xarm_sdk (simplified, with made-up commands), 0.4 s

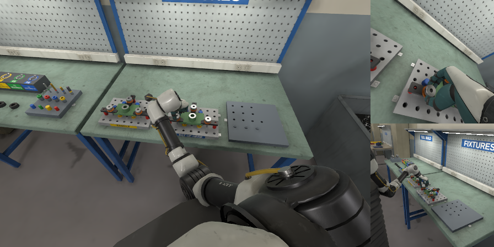R 550 -274 948, 0 1 -100, 68 -73 -1, 24, tips 15 27 124, 24 65 126, 6 65 125, -10 41 57, -21 40 52. Base. Head -30 50. Camera 60 -41 1535, 56 -32 -77, -50 -87 0
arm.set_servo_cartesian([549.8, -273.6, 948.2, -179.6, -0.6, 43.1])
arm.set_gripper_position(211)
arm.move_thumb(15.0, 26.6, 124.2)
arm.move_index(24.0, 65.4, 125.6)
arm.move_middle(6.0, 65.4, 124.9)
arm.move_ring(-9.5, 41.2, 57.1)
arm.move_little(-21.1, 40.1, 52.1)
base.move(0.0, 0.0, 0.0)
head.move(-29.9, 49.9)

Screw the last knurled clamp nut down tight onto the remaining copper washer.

arm.set_servo_cartesian([550.4, -273.3, 948.4, -179.9, -0.2, -8.1])
arm.set_gripper_position(78)
arm.move_thumb(17.9, 40.5, 121.2)
arm.move_index(23.0, 56.2, 122.7)
arm.move_middle(6.1, 58.4, 122.9)
arm.move_ring(-10.4, 41.8, 56.5)
arm.move_little(-21.0, 40.8, 51.5)
base.move(0.0, -0.1, 0.0)
